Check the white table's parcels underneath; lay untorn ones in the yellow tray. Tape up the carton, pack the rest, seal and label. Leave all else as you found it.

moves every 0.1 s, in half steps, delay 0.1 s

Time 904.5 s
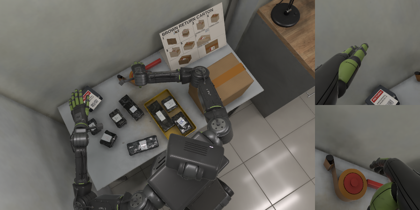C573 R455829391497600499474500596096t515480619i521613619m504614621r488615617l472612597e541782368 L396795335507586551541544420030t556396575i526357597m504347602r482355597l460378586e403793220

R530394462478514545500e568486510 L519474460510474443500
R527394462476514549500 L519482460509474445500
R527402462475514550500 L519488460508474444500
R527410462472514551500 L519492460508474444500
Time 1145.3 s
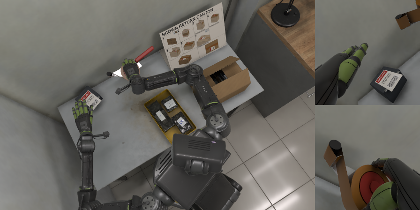C573 R443815391488594533461465585096t515495625i521611620m504612621r487609620l472607601e532791374 L389818330485589544528547416029t556396574i527357597m504347602r482355598l460377585e409793212

R455412443550494522500e447484483
R461426440550500525500e445488479
R469438442549504527500
R483456455538506522500
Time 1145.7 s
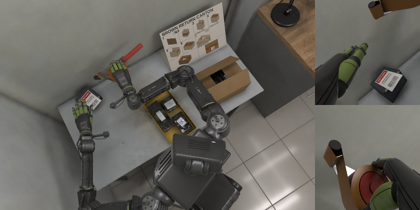C573 R431796380471572564467430563096t515495625i521611620m504612622r487609620l472607601e520787371 L389818330485588544528547416029t556396574i527357597m504347602r482355598l460377585e409793212

R492468470525504517500
R499482486513502510500
R502492497
hold
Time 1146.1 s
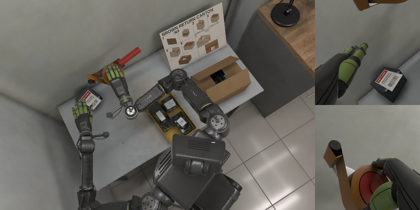C573 R428788373465553577479415548096t515494625i521611620m504612622r487609620l472607601e514787367 L389818329485588544528547416029t556396574i527357597m504347602r482355598l460377585e409793212

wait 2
Rt498530502r501492502
R504496500
R506498501
hold
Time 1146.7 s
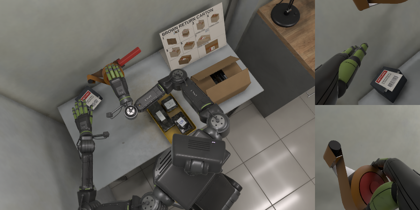C573 R428788373465553577479415548096t515494624i521610621m504611622r487608620l472607601e514787367 L389818329485588544528547416029t556396574i527357597m504347602r482355598l460377585e409793212

hold
hold
hold
Rt498532502i499485504 B496497497
B490491492
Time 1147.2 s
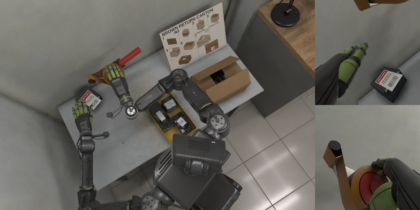C573 R428789374465553577479415548096t514493624i521610621m504611622r487608620l472607601e514788367 L389818330485588544528547416029t556396574i527357597m504347602r482355598l460377585e409793212

B483484487
B475478482
B469473476
B463468472
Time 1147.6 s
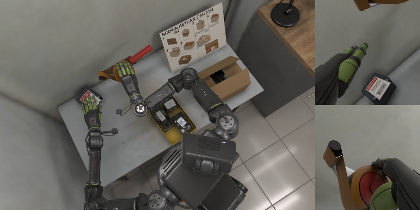C573 R445789378469553579481415549096t514494624i521610621m504611622r487608620l472607601e528788368 L404818336487588545524547415029t556396574i527357597m504347602r482355598l460377585e417793216

B458464468
B454461466
B452458463
B450457462
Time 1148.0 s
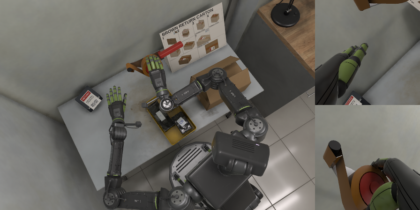C573 R483789385477553582486415551096t514493624i521610621m504611622r487608620l472607601e563788367 L438818347492588546516547413029t556396574i527357597m504347602r482355598l460377585e437793226

B448456461
B448456461
B450458462
Rt499531503i499486504r501492502 B453460464
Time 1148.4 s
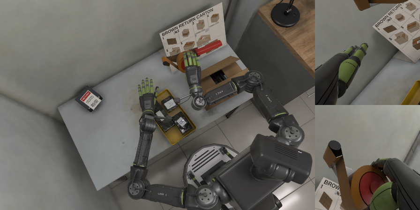C573 R529789388487553584492415552096t514493624i521610621m504611622r487608620l472607601e605788361 L480818356497588546505547412029t556396574i527357597m504347602r482355598l460377585e464793236

B456462467
B460466470
B466470474
B472475478
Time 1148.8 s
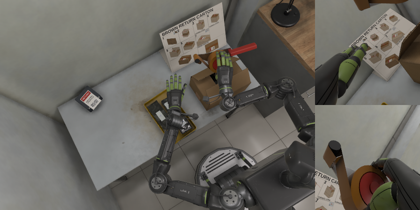C573 R567789387495553585498415553096t514492624i521610621m504611622r487608620l472607601e641788351 L515818359501589546496547412029t556396574i527357597m504347602r482355598l460377585e488793242

R497496498501502498500 B479481484
B486487489
B493494494
hold
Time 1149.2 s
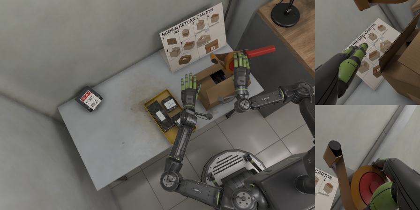C573 R584788385499553585500415553096t514493624i521610621m504611622r487608620l472607601e659788345 L531818360504589546492547412029t556396574i527357597m504347602r482355598l460377585e501793244

hold
hold
hold
hold
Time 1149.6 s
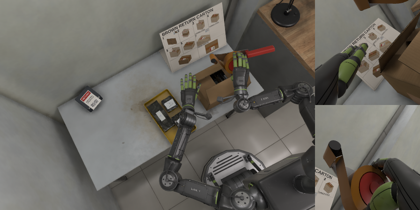C573 R583789385500553585500415553096t515493624i521610621m504611622r487608620l472607601e660788345 L530818360504588546493547412029t556396574i527357597m504347602r482355598l460377585e501793244

hold
hold
hold
R506482501512496500500 L506494501
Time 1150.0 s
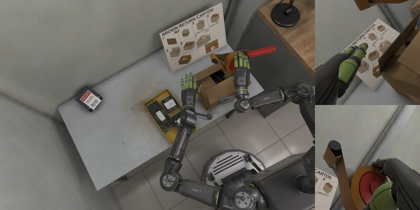C573 R584788385500553585500415553096t515493624i521610621m504611622r487608620l472607601e660788345 L531818360504588546492547412029t556396574i527357597m504347602r482355598l460377585e501793244

R514466508525492501500 L514488504
R523446516540488503500t500532503i499487504r501496502 L524482507
R530434520554482504500r501492503 L531480511499500502500
R533428519560478501500e565470508 L532478512497500501500
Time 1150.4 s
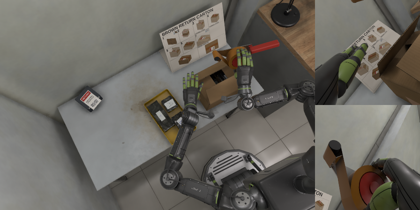C573 R586779388493532594498405532096t515493624i521610621m504611622r487608621l472607601e665786346 L534816361504589546492547412029t556396574i527357597m504347602r482355598l460377585e502793246

R532432517559478495500r501493502e564466505 L532478512
R531436511557478490500r501496501e566464502 L531478511
R530442504555476481500e564462498 L532480512499500502500
R531452499553478473500e569460494 L532486512497500501500
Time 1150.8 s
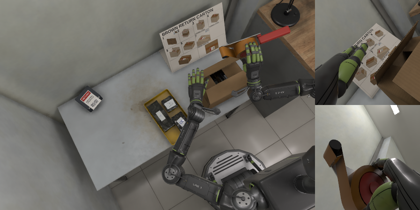C573 R592764392476490597491401488096t516493624i521610621m504611622r487608621l472607601e680779347 L540812364504589545492545411029t556396574i527357597m504347602r482355598l460377585e504793252

R533462499550480467500t498532503r501494502e569458490 L535492511
R533476499546482462500e567462484 L535496511
R535484500542486457500e564458482 L534496513497500501500
R538496506536490451500r501495501 L534500513
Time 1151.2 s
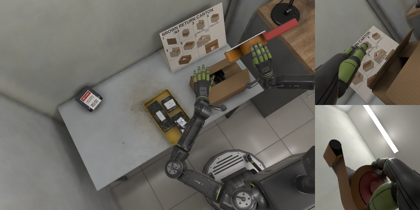C573 R598757392456466583472417452096t516493624i521610621m504611622r487608621l472607601e696770345 L548810368504590544492544410029t556396574i527357597m504347602r482355598l460377585e507793258

R542508511532496447500 L535506511
R549514515528504445500t497531503 L532506512500500500500
R553524520523510442500t497531502m501489502r500493502 L531512511
R560532528516516442500 L529516510497500501500
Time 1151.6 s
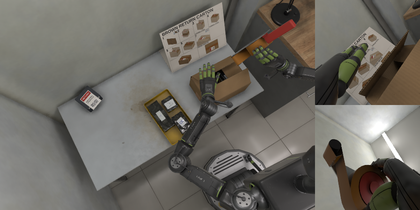C573 R608761395441470575444448435096t516493624i521610621m504611622r488608621l472607601e710762338 L555812371504591542492542410029t556396574i527357597m504347602r482355598l460377585e511794264

R567536532512522444500 L529516510
R575538535511528446500 L527516509
R576536536508530451500 L525516508
R564528529504526463500e534504469 L519512507500502500500
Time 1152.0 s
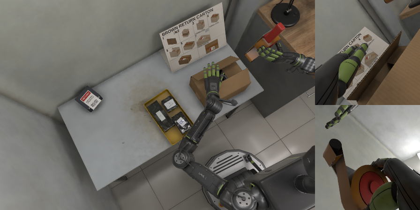C573 R624771403446487583418484445096t516494624i521610621m505611622r488608621l472607601e723757329 L562816374503591541492541409029t556396574i527357597m504347602r482355598l460377585e516797268

R544518519501520475500e520508482 L514508504
R521506508501510487500e510508492 L507502500500500500500
R503498499e500502500
hold
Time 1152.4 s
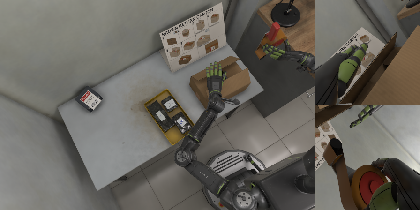C573 R633775408455494589411499455096t516494624i521611621m505611622r487608621l472607601e729759324 L564818375503591541492541409029t556396574i527357597m504347602r482355598l460377585e518798270

R498494496
hold
hold
R497496494
R494494494t496530502m500488502r501493502 L498498496
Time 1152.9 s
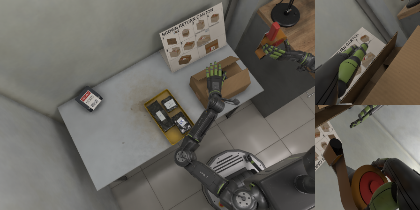C573 R633775408455494589411499455096t516494624i521611621m505611622r488608621l472607601e729758324 L564818375503591541492541409029t556396574i527357597m504347602r482355598l460377585e518798270

R496494495
hold
hold
R500498496 L499500497
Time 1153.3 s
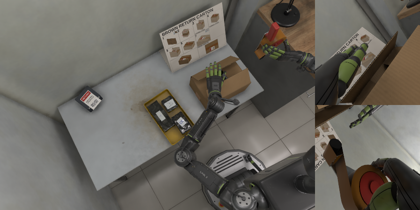C573 R632775407455494589411499455096t515494624i521611621m505611622r488608621l472607601e729759324 L564818375503591541492541409029t556396574i527357597m504347602r482355598l460377585e518798270

R499510497e499516502 L499512497e499508502
R498526496e498530503 L500528496e499524502
R498532496e499536502 L498534496e501536503
R498520496e499528502 L499522497e501528503
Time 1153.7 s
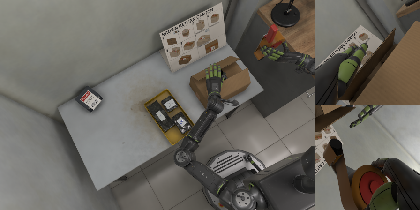C573 R632780407455494589411499455096t515494624i521611621m505611622r488608621l472607601e729762324 L564823375503591541492541409029t556396574i527357597m504347602r482355598l460377585e518801270

R498506496 L499508497e501512503
hold
hold
hold
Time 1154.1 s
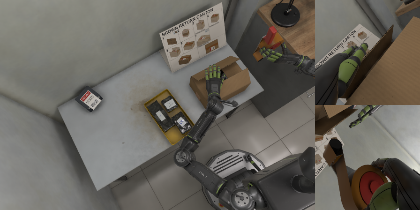C573 R632782407455494589411499455096t515494624i521611621m505611622r488608621l472607601e728766324 L564825375503591541492541409029t556396574i527357597m504347602r482355598l460377585e518804270

hold
R497524498 L498514496
R492552498 L494534494
R488576497499498502500 L490552494
R487586499500498504500 L489558496500498500500
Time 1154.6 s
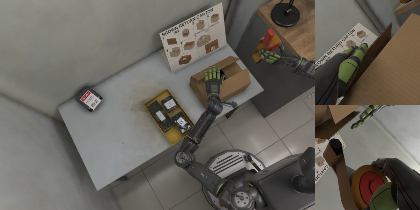C573 R632788407455494589411499455096t515494624i521611621m505611622r488608621l472607601e727768325 L564829375503591541492541409029t556396574i527357597m504347602r482355598l460377585e518806269

R491588499499500506500 L491562495
R498580499497500510500 L492566493498498499500i499501501
R501576498495498513500 L495560492
R501576498493498512500 L497554494t502502502i499501502
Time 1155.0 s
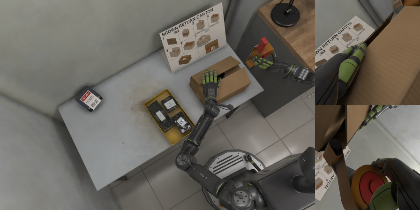C573 R630807408454493589411494454096t515494624i521611621m505611622r488609621l472607601e723775330 L562841375504591541493541409028t554394573i527356596m504347602r482355598l460377585e520813266

R499572497494500510500e469530521 L499550495t503503502
R495564497494500510500 L498546496t503503503
R483540493 L498534496i499502503
R475514487 Ll501502502
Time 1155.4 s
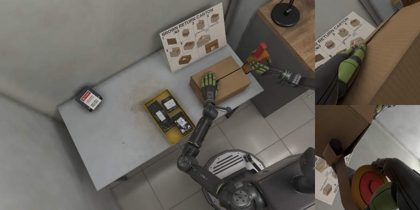C573 R630824407454494589413484454096t515494624i521611621m505611622r488608621l472607601e716782334 L562850375504590542493543410031t554395573i527354594m504345600r482354597l460377585e522818264

R474498485 L498518496i499503503m500502503
R478498487 Lm500503503l500502501
R485496491 Lt503503502m500503504r500502503l499500500
Rt502530503m499489502r500492502 Lt504503502i499504505m500503504
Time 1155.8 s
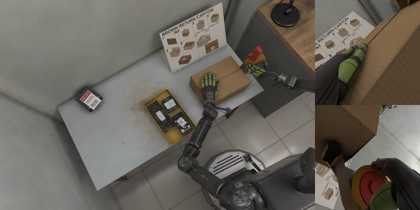C573 R626827405455494589413484454096t511493624i522610621m505611622r488609621l472607601e714784335 L562851375504590543493543410031t554396574i527355595m504345600r482354596l460377585e522819264

Lt503502502i499505505m500504504r500503503l500501501
Rt505530503i498488503m498489501 Lt505502501m500502503r500501501l500501501
Lt503501501i498505505r500501501
R494492494t506531503r499492502 Lt503502501m500504504r500503503
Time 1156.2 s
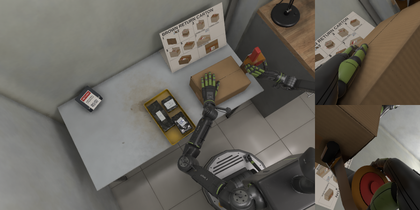C573 R625827405454494589413484454096t511492624i522609621m505610623r489608621l472607601e714784335 L562851375504590543493543410031t556396575i527356596m504345600r482354596l460377585e522819264

R492490493 Lt503502501m500504504l500501501
R492484493 L497512494t503502501i499505505m500504504r500504504
R491476492t506532503i497490503m498490501 Li499505506m500504504
R491472492 Lt502501501i499505506m500503502
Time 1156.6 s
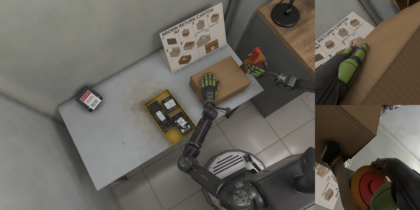C573 R625826405455494589412485454096t513492624i523608621m505610623r488608621l472607601e715783335 L562851375504590543493544410030t556397575i527357597m504346602r482355597l460378585e522819264

R491472492500498504500 Lr501503503
R491476492 Li499503504m500502501r501503503
R491478492t507532503 Li499503503m500502500r501502503
R491482495 Lt502501501i499503503m500501499
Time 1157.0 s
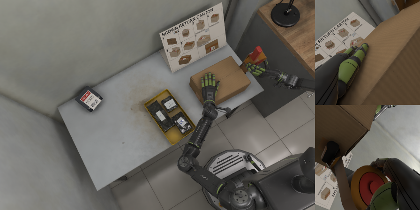C573 R625822405454493589412486454096t514492624i523609621m504610623r488608621l472607601e716782335 L562851375504590543493544410029t556396575i526357598m504347603r482356598l460378586e522818264

Li499502503m500501498
R492492493497500505500 Lt503502501i499503503m500502500
Lt502501501r500503503
Li500502502l500499500
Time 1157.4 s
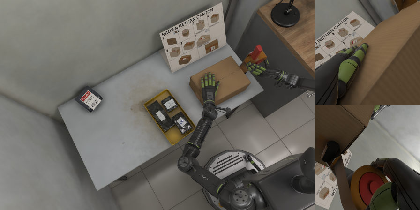C573 R625820405455493589412487454096t515492624i523609621m504610623r488607621l472607601e717781334 L562851375504590543493543410030t556396574i526356597m504347600r483355597l460378585e522819263

R491488492498498503500 Li499503504
R491478492499498502500 Lt503502501m500502502
R487468490501498498500 Lt502501501
R486462489502500497500t505532503i496489503m499491501r498493502 Li500505505m501502503r500504504
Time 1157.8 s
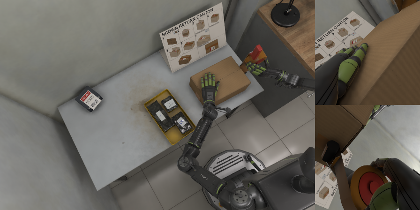C573 R625819405455494589412488454096t516492624i523609621m504610623r488607621l472607601e717780334 L562851375504590543493543410030t556396574i527356596m504347600r482355597l460377585e522819263

R484460488503500495500 Lt501501501
R482460487504500493500 Lt502502501i500505504m500502504
R480460486506498490500m500491501r499496501 Lt501501501i500504503m500502504r500504505
R484462488507500488500
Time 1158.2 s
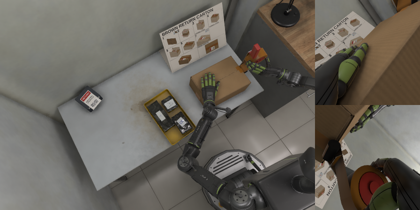C573 R622812404455494589411497454096t518492624i521609621m503610622r487607621l472607601e719777332 L562851375504590543493543410029t556396574i527357597m505347600r482355597l460377585e522818264

R486460489508500486500t500532502r501496501 Lm500503504
R487460490509502485500t495530502m501489502 Lt500501502i499502503
R483462490509502485500t493529502i499485504m501488502r502493502 Lm500503504
R476470486508502486500t492528502m501487502e498490503 Lm500503504
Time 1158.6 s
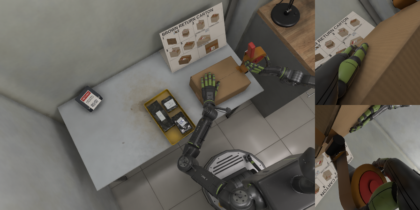C573 R619804402454493589411510455096t523496625i520612620m503611622r487608621l472607601e721774331 L561851375504590543493543410030t557396574i527357596m505346601r483355597l460377585e522818264

R468478483507500488500t491528502 Lt501501501i500504504
R463488480506500490500 Lt502502501
R464498479505500491500t492529502i500486505r502493502
R468504479504500493500 Lt500501501i500503504
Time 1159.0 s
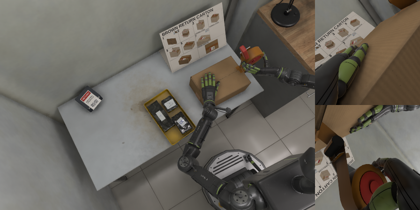C573 R613800399454493589413521456096t518494625i520611620m504611622r487608621l472607601e720774332 L561851375504590543493543410030t556396574i527357597m504346602r482355598l460377585e522818264

R478508487504500493500
R486516492503500495500
R495520497502502497500
R498518496 Lr500504504
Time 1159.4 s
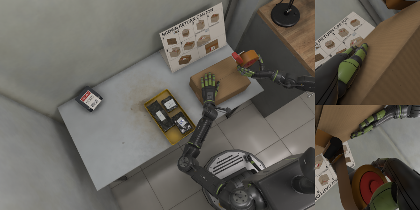C573 R608803396454493588414527457096t515494624i521611620m504611622r488609621l472607601e716772335 L561851375504590543493544410030t556397574i527357597m505346602r482355598l460377585e522818264

R498510496501500498500
Lr500503503
hold
Li500503503
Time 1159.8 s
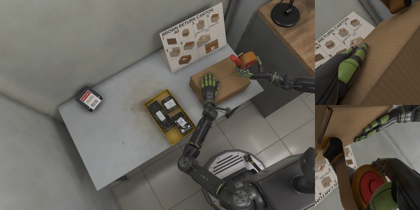C573 R608806396454493588414529457096t515494624i522611620m505611622r488609621l472607601e715772336 L562851375504590543493544410030t556397574i527357597m504346602r482355598l460377585e522818264

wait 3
R498496499
hold
R497498498
Li500502503m500504504
Lt501501501
hold
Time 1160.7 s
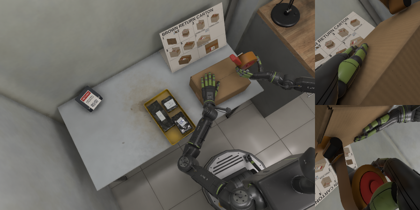C573 R608806396454493588414529457096t515494624i522611620m505611622r488609621l472607601e715773336 L561851375504590543493544410030t556397574i527357597m504346602r482355597l460377585e522818264

R499500497 Li500502502
R499506497
Lt501501500
hold
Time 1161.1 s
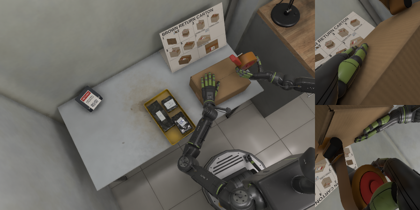C573 R608807396454493588414529457096t515494624i522611620m504611622r488609621l472607601e715773336 L561851375504590543493544410030t556397574i527356597m504347602r482355597l460377585e522818264

Li500503503
Lt501500501
R498500499 Lt500500501m499504505
R498504499 Lt498500501
R499510497
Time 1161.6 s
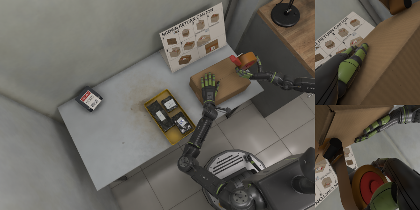C573 R608807396454493588414528457096t514494624i521611620m504611622r488609621l472607601e715773336 L561851375504590543493543410030t556396574i527357597m504346602r482355597l460377585e522818264

Rt499528502r501492502 Lt497500501
R498504499 Lt500499500i500503503m500504504
hold
Lt502500500m500504505
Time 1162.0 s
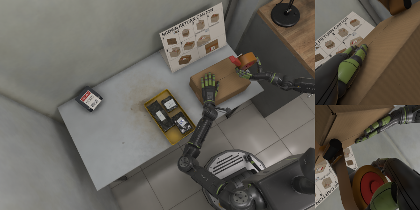C573 R608808396454493588414528457096t512494624i521611621m504611622r487609621l472607601e715774336 L561851374503590543493543410030t554396575i527356596m504346601r482355597l460377585e523818264

Rt502529503 Lt501500500m500505505
R494506494501500498500 Lm500505506
R486508492 Li500504504
R474508485501500498500e477484515 Lt501500500r500504505e500496507
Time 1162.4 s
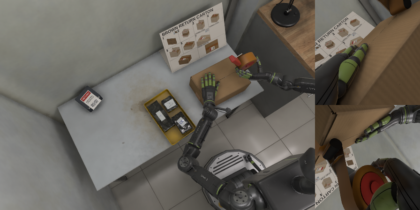C573 R608808396454493589414529458096t512493624i521610621m504611623r487608621l472607601e714774336 L561851375503590543493543410030t556396575i527356596m504346601r482355597l460377585e523818264

R466508480500500496500 Li500504505m500504505
R462508478500500496500t505530503i498488503m500489501r501493502 Lt501500500i500503504m500505506
R464508479500500496500 Lt498499500i500504505m500506506r500503504
R467506478500500496500 L499510497t501500500m500508507r500504504
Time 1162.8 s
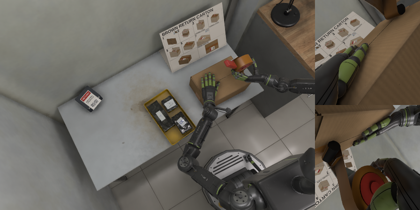C573 R601809393454493588415531458096t511493624i521609621m504610623r487608621l472607601e709770339 L561851374503590543493544410031t557396574i527356596m504346601r482355597l460377585e522818264

R468506479t507530503 L499504497t500500499m500507506r500505505
R479508485 L500486493t501500500m500505505r500506506
R490508489498500499500 L501468482t499500500m500505505r500503503
L506466450497500501500m500504504r500501501e469488477
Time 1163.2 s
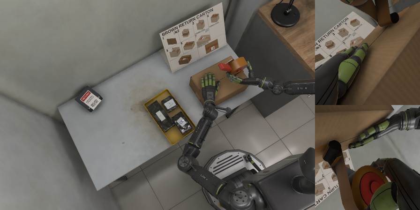C573 R595809390454492589415533459096t513493624i521609621m503611622r487608621l472607601e703767342 L562850374503591542493542410028t556396574i526359599m504349604r482357600l460377585e522817264

L517474424505500503500i500498497m500498498r500497497
L546492439520502509500i500497496m500496496r500496496
L575498472536504517500i500497496m500495495
L589504495546504520500
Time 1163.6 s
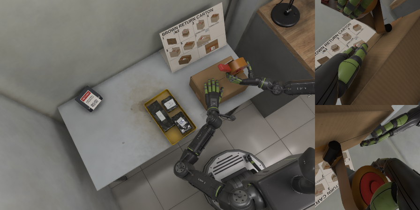C573 R595809389454492589415534459096t514493624i521609621m503611622r487608621l472607601e702766342 L566845363500588548491548412027t555396574i526359599m504350605r482357599l460377585e519820256

L591504503551502521500
L583512505546502520500
L569522506540502519500
L541538506526502511500
